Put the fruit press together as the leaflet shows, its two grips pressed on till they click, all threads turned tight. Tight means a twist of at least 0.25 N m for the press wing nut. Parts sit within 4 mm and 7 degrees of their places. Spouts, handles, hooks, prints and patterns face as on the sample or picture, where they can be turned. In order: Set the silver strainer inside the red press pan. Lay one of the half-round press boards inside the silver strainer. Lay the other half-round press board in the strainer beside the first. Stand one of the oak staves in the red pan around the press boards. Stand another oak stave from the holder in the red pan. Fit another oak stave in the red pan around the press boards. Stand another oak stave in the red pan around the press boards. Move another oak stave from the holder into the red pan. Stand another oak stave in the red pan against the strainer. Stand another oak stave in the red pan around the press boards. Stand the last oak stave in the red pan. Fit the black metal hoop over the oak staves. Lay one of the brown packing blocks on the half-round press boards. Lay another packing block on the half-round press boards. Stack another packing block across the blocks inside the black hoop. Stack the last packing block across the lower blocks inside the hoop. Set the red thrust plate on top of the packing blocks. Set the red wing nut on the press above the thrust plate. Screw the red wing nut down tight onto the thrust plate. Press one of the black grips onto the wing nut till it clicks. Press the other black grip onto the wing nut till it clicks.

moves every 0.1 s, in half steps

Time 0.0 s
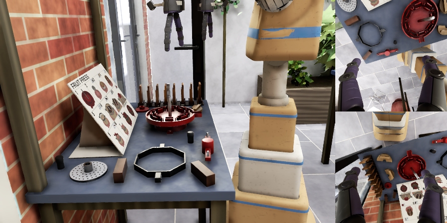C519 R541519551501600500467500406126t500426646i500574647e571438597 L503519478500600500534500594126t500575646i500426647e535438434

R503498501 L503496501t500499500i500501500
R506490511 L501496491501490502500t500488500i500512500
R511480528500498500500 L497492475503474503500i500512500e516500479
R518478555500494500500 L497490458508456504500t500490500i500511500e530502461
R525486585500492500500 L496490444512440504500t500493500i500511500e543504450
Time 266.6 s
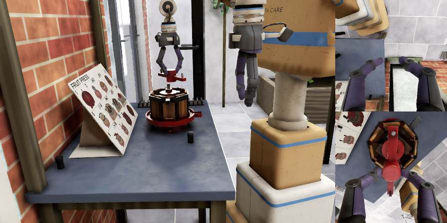C519 R499548520500600500581500558033t500476645i500525646e514460566 L538541391500600500500500400031t500524646i500476646e567452350

R477508551503488501500
R488512526
hold
hold
hold
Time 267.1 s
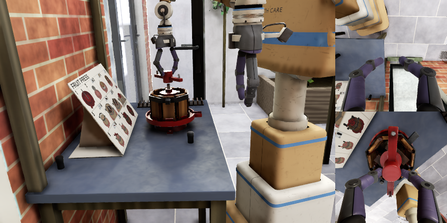C519 R496551525500600500579500561033t500476645i500525646e516462571 L538541391500600500500500400031t500524646i500476646e567452350

hold
hold
R505494496
hold
hold
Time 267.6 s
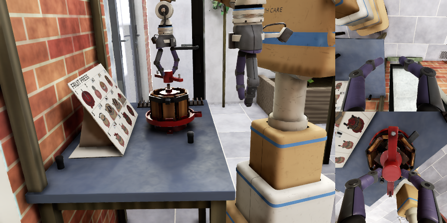C519 R496551525500600500579500561033t500476645i500525646e516462571 L538541391500600500500500400031t500524646i500476646e567452350

hold
R504496499
R503500497
R503502497499500498500
R503504497
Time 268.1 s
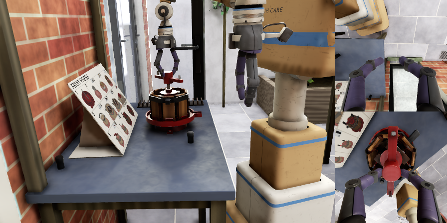C519 R496552524501600500579499561033t500476645i500525646e515462570 L538541391500600500500500400031t500524646i500476646e567452350

R504504499
R504504499
R504504499
R502504499
R504504499
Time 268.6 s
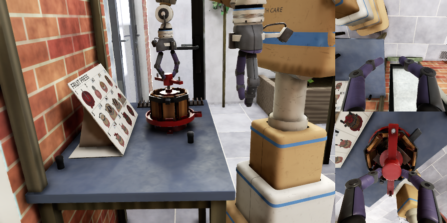C519 R497554524501600500579499561032t500476645i500525646e515463570 L538541391500600500500500400031t500524646i500476646e567452350

hold
hold
R501498502500510500500
R501498502500524500500
R501498502500544500500
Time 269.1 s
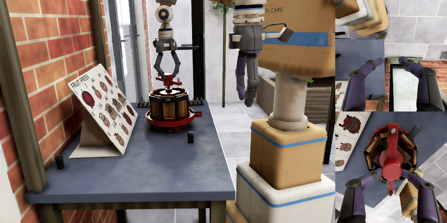C519 R497554524501600500585499553032t500476645i500525646e515464570 L538541391500600500500500400031t500524646i500476646e567452350

R501498502500564500500
R501498504502584499500
R501498504502596499500e497504497
R501498504502604499500e498494494
R504498505502606499500e500488494
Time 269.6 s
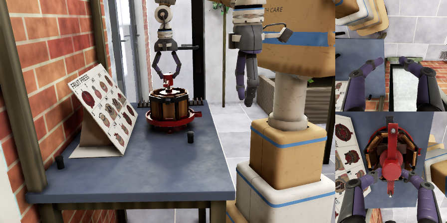C519 R496554524501600500597499478032t500476645i500525646e514465570 L538541391500600500500500400031t500524646i500476646e567452350

R504498505502604499500
R506498504500604500500
R508498504500606500500e498508501
R508498504501604497500
R510498503501606497500
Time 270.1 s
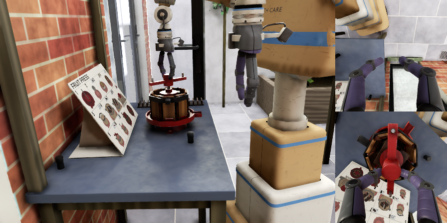C519 R495555525501600500541500409032t500476645i500524646e514465570 L537541391500600500500500400031t500524646i500476646e567452350

R509498501499604498500e500494494
R511498500500604500500e500490496
R510498498500602500500e499492492
R512496498499584498500
R511496496499566498500
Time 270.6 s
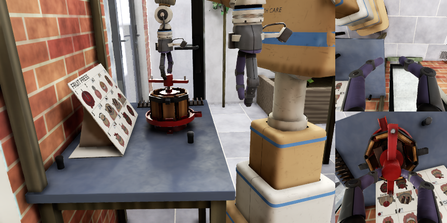C519 R495555525500600500461500408032t500476645i500524646e515464571 L538541391500600500500500400031t500524646i500476646e567452350

R511494494499542498500
R511492494499524498500
R511492494499510498500
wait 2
R511496494t500515495i500477492
Rt500505499i500492498
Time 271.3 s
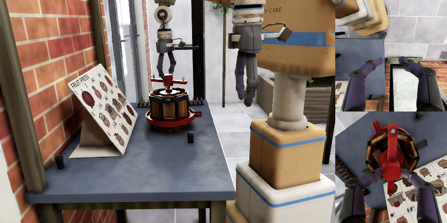C519 R496555526501600500446500416032t500476645i500525646e515465571 L537541391500600500500500400031t500524646i500476646e568452350

Rt500499500i500501500
R508496493501498497500t500497500i500503500
R506496493509498495500t500496500i500504500
R502496493515500490500t500483500i500517500e478480442
R497498493524500485500t500473500i500525500
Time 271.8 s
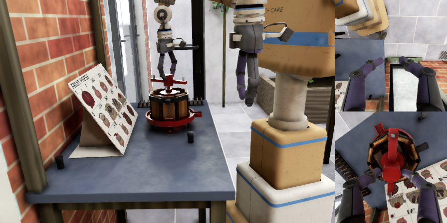C519 R497554525505600505446507416048t500468646i500532646e513463566 L538541391500600500501500400031t500524646i500476646e567452350

R497498493530500482500t500479500i500521500e471474393
R499498492532498482500e476478385
R496496495529498485500e483490397
R486496509517500489500
R476498528
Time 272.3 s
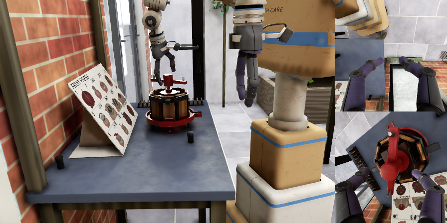C519 R495554524518594528450534420089t500447646i500552646e508459543 L538541391500600500500500400031t500524646i500476646e567452350

R473498548
R479498559
R495498566
R515498569
R550498571e523492573
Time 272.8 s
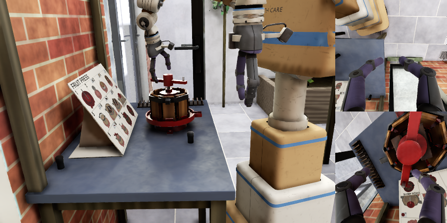C519 R491554538519594528450534421090t500447646i500554646e509459552 L538541391500600500500500400031t500524646i500476646e567452350

R583500563e529492579
R605500525e525492555
R605498478i500496501
R580498429i500498500
R542498397
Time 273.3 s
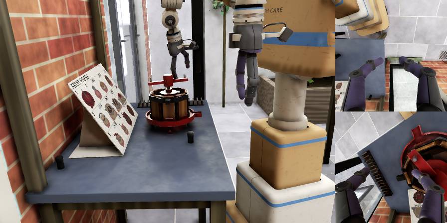C519 R513555541518594528449534421088t500447646i500551647e513457562 L538541391500600500501500400031t500524646i500476646e567452350

R488500389i500501500
R445500410i500502500
R412500454i500503500e486506433
R397498500i500503500e493504458
R409498553e498504501
